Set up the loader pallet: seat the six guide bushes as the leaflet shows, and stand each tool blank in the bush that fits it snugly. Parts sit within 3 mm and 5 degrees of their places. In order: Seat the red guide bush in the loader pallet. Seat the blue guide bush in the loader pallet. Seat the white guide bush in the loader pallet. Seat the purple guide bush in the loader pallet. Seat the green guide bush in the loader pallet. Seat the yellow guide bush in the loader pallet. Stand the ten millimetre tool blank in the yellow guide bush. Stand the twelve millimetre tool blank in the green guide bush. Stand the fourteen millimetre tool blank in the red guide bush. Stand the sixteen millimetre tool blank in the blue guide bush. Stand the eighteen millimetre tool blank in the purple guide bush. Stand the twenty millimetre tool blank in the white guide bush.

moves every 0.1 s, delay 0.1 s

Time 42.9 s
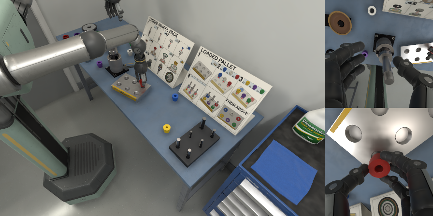C552 R470704457500600500471500596033t500475644i523511646m500525646r477507646e434604397 L434640529501600500568499426049t500534645i523468647m500468647r477468647e360560534

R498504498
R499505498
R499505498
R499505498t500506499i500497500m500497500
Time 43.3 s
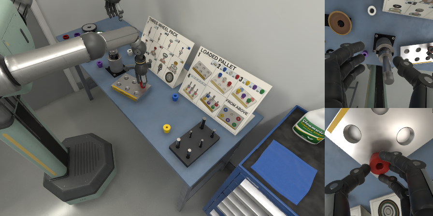C552 R470706457500600500471500596024t500480643i523507644m500522645r477503645e434605398 L434640529501600500568499426049t500534645i523468647m500468647r477468647e360560534

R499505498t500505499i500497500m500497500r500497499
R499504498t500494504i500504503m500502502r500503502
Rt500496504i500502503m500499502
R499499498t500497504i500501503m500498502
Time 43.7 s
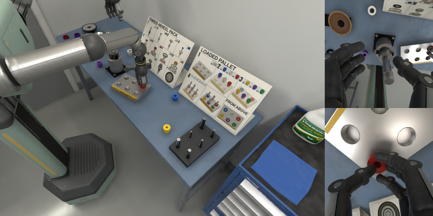C552 R470708458500600500471500596014t500486641i523503644m500518645r477501644e434607398 L434640529501600500568499426049t500534645i523468647m500468647r477468647e360560534

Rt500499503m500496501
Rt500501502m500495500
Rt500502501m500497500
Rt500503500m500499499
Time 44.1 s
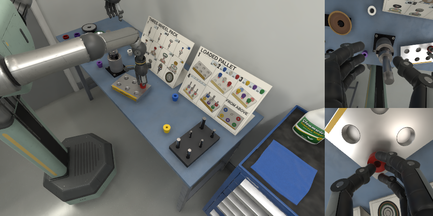C552 R470707458500600500471500596013t500486644i523503646m500517648r477504646e434606398 L434640529501600500568499426049t500534645i523468647m500468647r477468647e360560534

R499499498t500498501i500511501m500496499r500510501
R499491498t500493501i500514500m500499499r500514501
R501484496t500488500i500519499m500503498r500515500
R503481493t500488500i500514500m500508500r500513500
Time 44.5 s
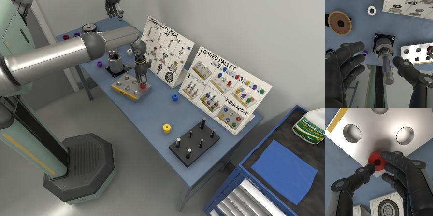C552 R471705458500600500471500596015t500483645i523514647m500516647r477514647e434605398 L434641529500600500568499426049t500534645i523468647m500468647r477468647e360560534

R508483487t500489500i500512500m500511500r500512500
R516488478t500489500i500511500m500512500r500512500
R518492474t500491500i500508500m500509500r500509500
R515495478m500506500r500506500
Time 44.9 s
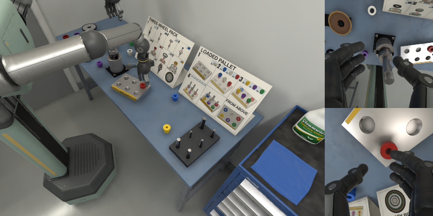C552 R476699451500600500471500596040t500470645i523529646m500528646r477528647e437601392 L434640529501600500568499426049t500534645i523468647m500468647r477468647e360560534

R510498485
R503499493
R499499498
hold
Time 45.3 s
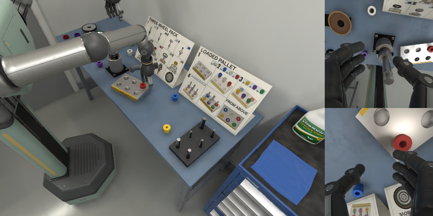C552 R480698446500600500471500596048t500466645i523532646m500532646r477532647e440600388 L434640529501600500568499426049t500534645i523468647m500468647r477468647e360560534

hold
hold
hold
R499500497
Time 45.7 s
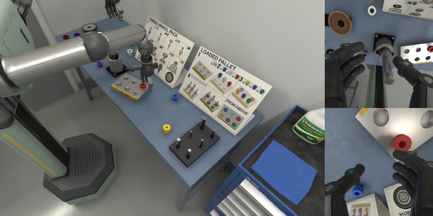C552 R480698446500600500471500596048t500466645i523532646m500532646r477532647e439600388 L434640529501600500568499426049t500534645i523468647m500468647r477468647e360560534

hold
hold
hold
B502500504
B510502517
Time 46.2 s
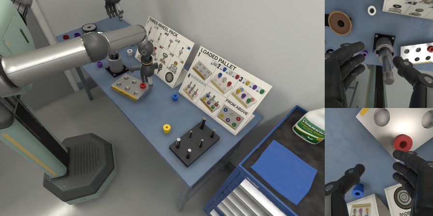C552 R480698446500600500471500596048t500466645i523532646m500532646r477532647e440600388 L434640529501600500568499426049t500534645i523468647m500468647r477468647e360560534

B520504535
R501501501500500500500 B528505548
R501501502 B531506553
B529506549
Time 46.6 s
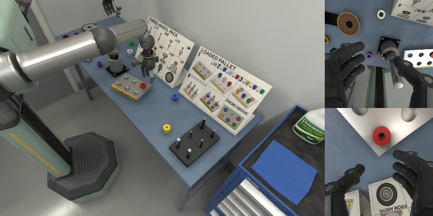C552 R482698463500600500462500593049t500466645i523532646m500532646r477532647e447600402 L428640541501600500574500433049t500534645i523468647m500468647r477468647e355560539

B521504536
B510502519
hold
hold
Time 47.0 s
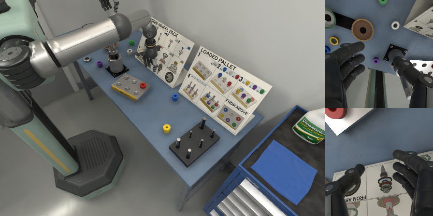C552 R483698485500600499452500588049t500466645i523532646m500532646r477532647e456599418 L422641557501600499581499442049t500534645i523468647m500468647r477468647e347560546

hold
hold
hold
hold
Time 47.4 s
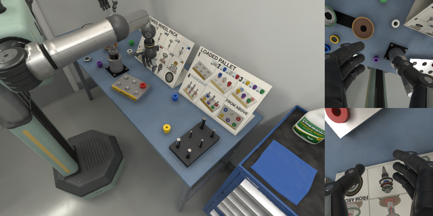C552 R483698483500600500453500588049t500466645i523532646m500532646r477532647e455600418 L421640555501600500581499442049t500534645i523468647m500468647r477468647e347560545

hold
hold
hold
R504498493
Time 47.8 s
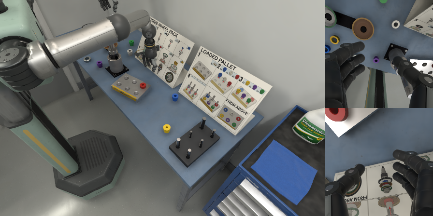C552 R483698484500600500452500588049t500466645i523532646m500532646r477532647e455599418 L421640556501600500581499442049t500534645i523468647m500468647r477468647e347560546

R509498486
R516497477
R521495470
R525493465
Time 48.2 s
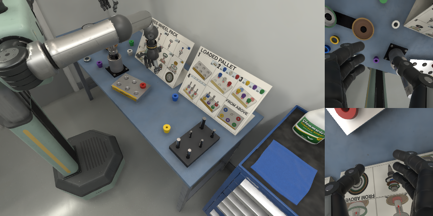C552 R487697478500600500453500588049t500466645i523532646m500532646r477532647e459598413 L421641556501600500581499442049t500534645i523468647m500468647r477468647e348560546

R527493462
R529494460
R529496460500501500500
R528498461e508496479
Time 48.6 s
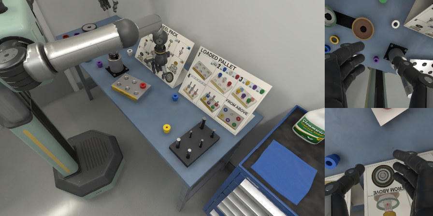C552 R499695462500600500453500588049t500466645i523532646m500532646r477532647e466596400 L421640556501600500581499442049t500534645i523468647m500468647r477468647e347560546

R528501461
R527506462
R526513463
R521519470
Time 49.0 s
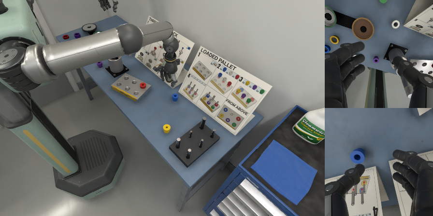C552 R512696446500600500453500588049t500466645i523532646m500532646r477532647e469595389 L421640556501600500581499442049t500534645i523468647m500468647r477468647e347561546

R514521480
R508519488e501519502
R502515494e499517503
R499508497e499510504
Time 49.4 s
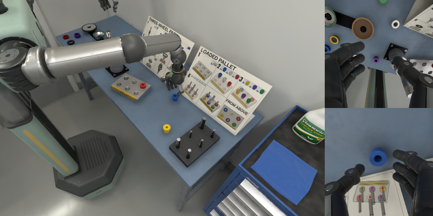C552 R519705436500600500453500588049t500466645i523532646m500532646r477532647e471601386 L421640556501600500581499442049t500534645i523468647m500468647r477468647e347560546

Re500505504
hold
hold
hold
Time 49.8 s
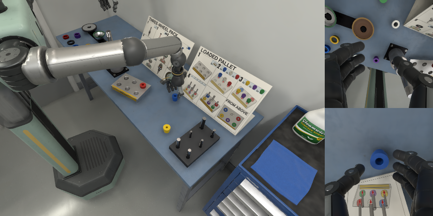C552 R519707436500600500453500588049t500466645i523532646m500532646r477532647e471603386 L421640556501600500581499442049t500534645i523468647m500468647r477468647e347560546

hold
R499499500
hold
hold
R499499499
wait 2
R498507499
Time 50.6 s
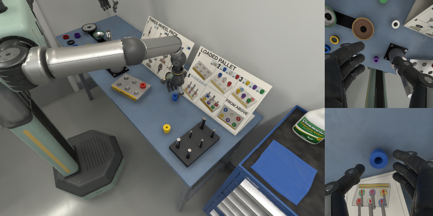C552 R519707436500600500453500588049t500466645i523532646m500532646r477532647e471603387 L421640556501600500581499442049t500534645i523468647m500468647r477468647e347560546

R497514499
R498515498
R499511498
R499506498
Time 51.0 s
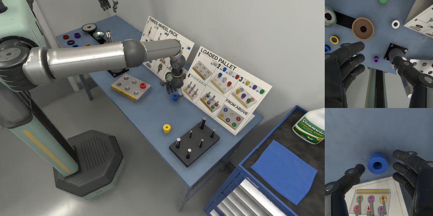C552 R519712436500600500453500588049t500466645i523532646m500532646r477532647e470607388 L421640556501600500581499442049t500534645i523468647m500468647r477468647e347560546

hold
hold
hold
Rt500504500i500497500m500497500r500496500
Rt500505500i500495500m500495500r500495500
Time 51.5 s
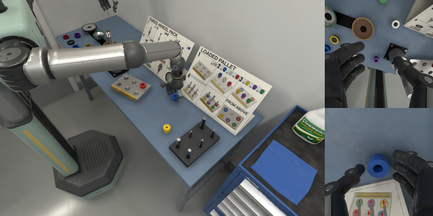C552 R519713436500600500453500588048t500466645i523532646m500532646r477532647e470608388 L421640556501600500581499442049t500534645i523468647m500468647r477468647e347560546

Rt500505500r500495500
Rt500506500i500495500m500495500r500495500
Rt500506500i500495500m500495500r500495500
Rt500506500m500495500r500495500
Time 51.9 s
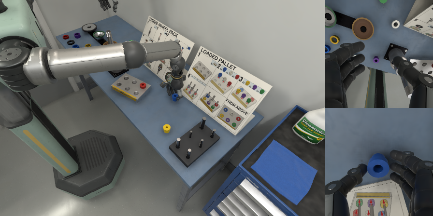C552 R519713436500600500453500588037t500472645i523526646m500527646r477526647e470608388 L421640556501600500581499442049t500534645i523468647m500468647r477468647e347560546

Rt500503500i500496500m500495500r500495500
Rt500500499i500496500m500501500r500495500
Ri500496500m500501500r500495500
Ri500496501r500495500
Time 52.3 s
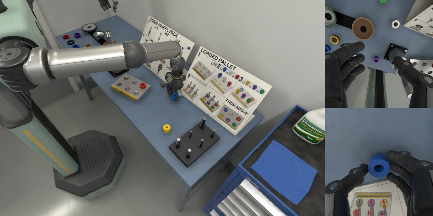C552 R519713436500600500453500588035t500473645i523521646m500526647r477520647e470608388 L421640556501600500581499442049t500534645i523468647m500468647r477468647e347560546

Ri500496500r500495500
Ri500495500r500495500
Ri500494500r500495500
Ri500495500r500495500
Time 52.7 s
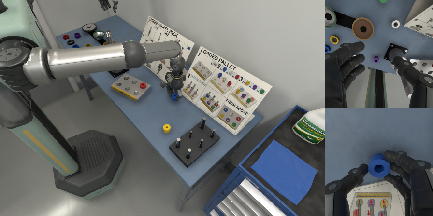C552 R519713436500600500453500588035t500473645i523516647m500527647r477514647e470608388 L421640556501600500581499442049t500534645i523468647m500468647r477468647e347560546

Ri500495500r500495500
Ri500494500r500494500
Rt500500501i500494500r500494500
Ri500499499r500496499
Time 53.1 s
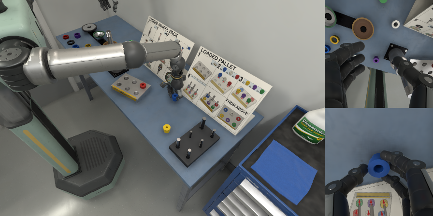C552 R519713436500600500453500588036t500473645i523511647m500526647r477510647e470608388 L421640556501600500581499442049t500534645i523468647m500468647r477468647e347560546

Rt500508498i500497498m500495499r500497498
Rt500516495i500495497m500492498r500494497
Rt500521492i500491496m500490497r500491495
Rt500519493
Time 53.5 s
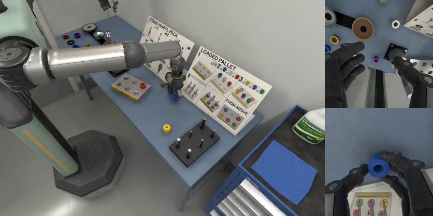C552 R519713436500600500453500588032t500474645i523510646m500524646r477508647e470608388 L421640556501600500581499442049t500534645i523468647m500468647r477468647e347560546

R499494499i500490496m500489497r500490495
R498486499500501500500r500490496
R494477501500502500500t500518494
R486468505500503500500
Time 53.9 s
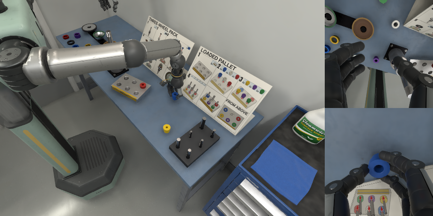C552 R518710436500600500454500589031t500475644i523509646m500524646r477508646e471606387 L421640556501600500581499442049t500534645i523468647m500468647r477468647e347560546

R476466511500503500500
R468469515500504500500
R460474520500505501500e498483502
R458481520500506501500
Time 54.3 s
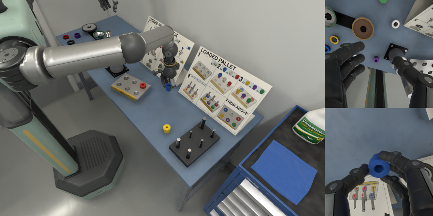C552 R507696443501600500459500591031t500475644i523509646m500524646r477508646e472597383 L421640556501600500581499442049t500534645i523468647m500468647r477468647e347560546

R456485521500506500500
R455488522500506500500
R455491523500506501500e495493517
R454493523500506501500e493490521
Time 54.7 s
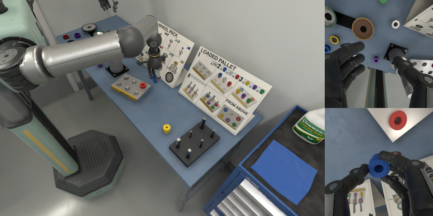C552 R488690453501600500468500595031t500475644i523509646m500524646r477508646e471593384 L421640556501600500581499442049t500534645i523468647m500468647r477468647e347561546

R454493523500507500500e493494521
R454496522500507500500e491494524
R454499522500506501500e489494527
R456502521500505501500e489500527
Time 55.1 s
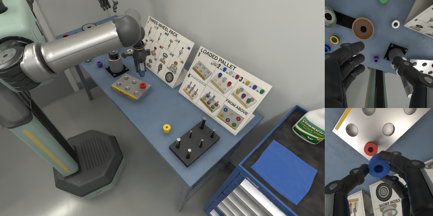C552 R467688464501600500478500597031t500475644i523509646m500524646r477508646e467589394 L421640556501600500581499442049t500534645i523468647m500468647r477468647e347560546

R457507521500505500500
R458514521500505500500
R463519518501505501500
R472524513501504500500
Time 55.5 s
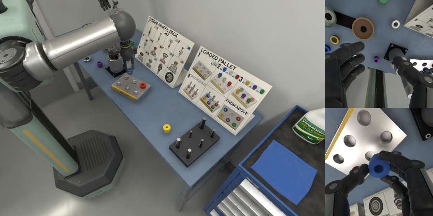C552 R449693474500600500485500599031t500475644i523509646m500524646r477508646e462591406 L421640556501600500581499442049t500534645i523468647m500468647r477468647e348560546

R483524507500502500500
R491520503500502500500
R497511500
R499504499501500500500
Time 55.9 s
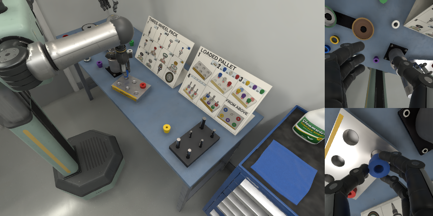C552 R442703477500600499490501599031t500475644i523509646m500524646r477508646e459599413 L421640556501600500581499442049t500534645i523468647m500468647r477468647e348560546

hold
R499499498
hold
R499500498
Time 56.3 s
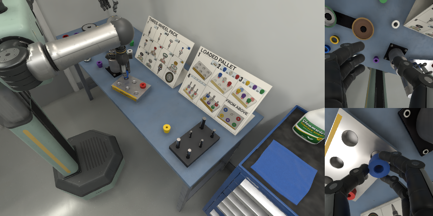C552 R442703477500600500490500599031t500475644i523509646m500524646r477508646e459600412 L421640556501600500581499442049t500534645i523468647m500468647r477468647e348560546

R499502497i500491497
R499504497
R499505497
R499505498
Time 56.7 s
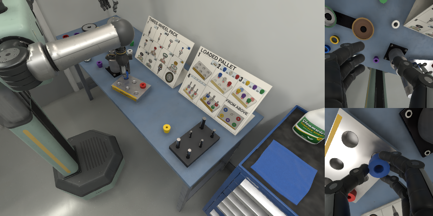C552 R442705477500600500490500599031t500475644i523509647m500524646r477508646e460601412 L421640556501600500581499442049t500534645i523468647m500468647r477468647e348560546

R499504499e498501503
R500504499e498500503
R500504498
R499505498
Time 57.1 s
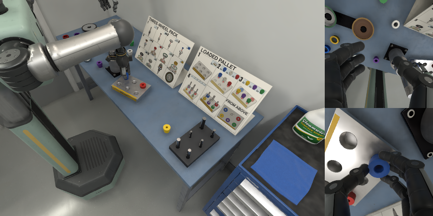C552 R442707477500600500489500599031t500475644i523509647m500524646r477508646e459602413 L421641556501600500581499442049t500534645i523468647m500468647r477468647e348561545

R499505498
R499505499
R500505499
R500504498
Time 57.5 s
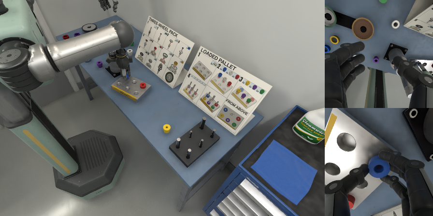C552 R442710477500600500489500599031t500475644i523509647m500524646r477508646e459603413 L421640556501600500581499442049t500534645i523468647m500468647r477468647e348561545

R499502498r500491497
hold
hold
Rt500509497i500496498m500494498r500495498 L502506498500498500500
Rt500499500i500499500m500499500r500500499 L505514497500495500500
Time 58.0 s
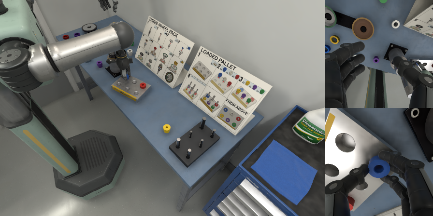C552 R442711477500600500489500599031t500475644i523509647m500524646r477508647e459604413 L421640556501600500581499442049t500534645i523468647m500468647r477468647e348561545

Ri500501500m500501500r500501500 L509524495500490500500
L512531494500486500500
Rt500500499i500501500m500501500r500501500 L513534494500484500500
Rt500499500i500502500m500501500r500502500 L512533495501483500500e518513504
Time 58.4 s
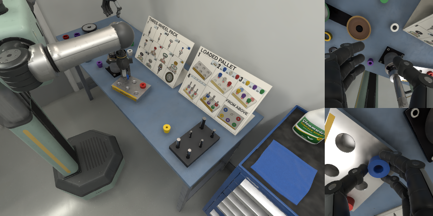C552 R442711477500600500490500599035t500473644i523510647m500525646r477509647e459604413 L425651555500600499589500454049t500534645i523468647m500468647r477468647e352565547

Rt500495500i500506500m500505500r500506500 L511531495501483500500e517513503
Rt500490501i500514500m500508500r500514500 L511530494500483499500e517515502
Rt500489500i500521499m500510500r500523499 L510529494500483499500
R500497499t500492500i500519499m500509500r500523499 L510528495501483500500
